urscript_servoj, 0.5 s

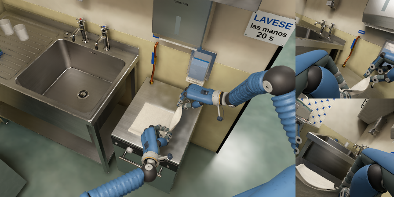R joints 130 -9 -6 109 -51 56 26, 743 -84 154, 33 32 -89, 66 59 46, 0, tips 27 63 199, 32 87 201, 11 72 101, -19 69 90. L joints 73 58 78 134 -10 47 -31, 602 73 146, 30 -78 -55, -95 -25 -17, 0, tips 27 -60 197, 30 -86 199, 11 -72 101, -19 -69 90. Torso joints 173. Camera 28 428 1335, 56 -23 -80, -35 -94 2
servoj([2.2693, -0.1527, -0.0980, 1.8959, -0.8818, 0.9809, 0.4567]) # right
rq_move(255) # right
set_thumb([0.027, 0.063, 0.199]) # right
set_index([0.032, 0.087, 0.201]) # right
set_middle([0.011, 0.072, 0.101]) # right
set_ring([-0.019, 0.069, 0.090]) # right
servoj([1.2764, 1.0204, 1.3548, 2.3320, -0.1755, 0.8267, -0.5391]) # left
rq_move(255) # left
set_thumb([0.027, -0.060, 0.197]) # left
set_index([0.030, -0.086, 0.199]) # left
set_middle([0.011, -0.072, 0.101]) # left
set_ring([-0.019, -0.069, 0.090]) # left
set_torso([0.173])

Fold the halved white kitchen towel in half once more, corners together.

servoj([2.3440, -0.1967, 0.0091, 1.7707, -0.9018, 0.6643, 0.6225]) # right
set_thumb([0.028, 0.087, 0.190]) # right
set_index([0.035, 0.060, 0.191]) # right
set_middle([0.011, 0.071, 0.102]) # right
set_ring([-0.019, 0.068, 0.090]) # right
servoj([1.5045, 1.1055, 1.3022, 2.2181, 0.3559, 0.5488, -0.5283]) # left
set_thumb([0.028, -0.080, 0.190]) # left
set_index([0.034, -0.068, 0.192]) # left
set_ring([-0.019, -0.068, 0.090]) # left
